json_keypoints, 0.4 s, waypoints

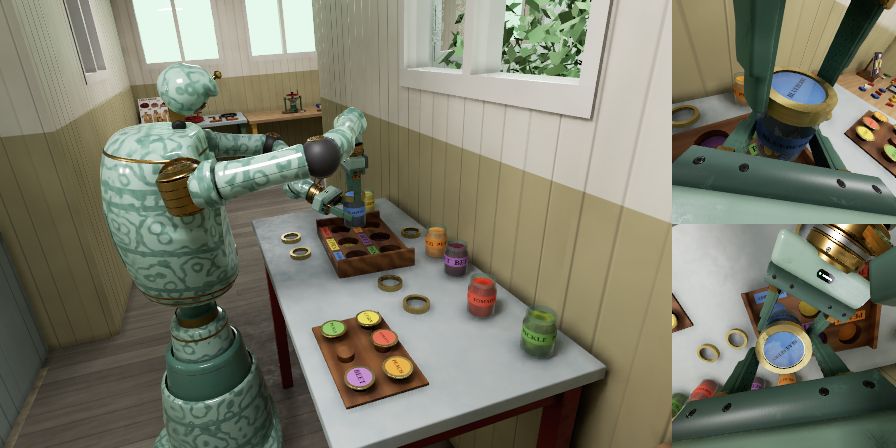R 520 -61 232, 1 0 -100, 7 100 1, 70. L 518 -60 171, 68 -65 -34, -69 -73 0, 66. Base. Camera 130 -1220 662, 25 88 -40, 95 -30 -6
{"right": {"points": [518.8, -61.3, 352.3, 516.6, -105.7, 232.1, 522.9, -15.9, 232.5]}, "left": {"points": [436.2, 17.5, 211.2, 488.7, -91.6, 170.8, 548.0, -28.6, 170.5]}, "base": [0.0, 0.0, 0.000]}

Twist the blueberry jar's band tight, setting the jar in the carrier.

{"right": {"points": [518.2, -60.8, 352.2, 516.8, -100.1, 232.0, 522.3, -20.3, 232.4]}, "left": {"points": [435.2, 16.6, 212.2, 478.1, -104.0, 171.8, 559.2, -14.9, 171.4]}, "base": [-0.4, 0.3, 0.001]}
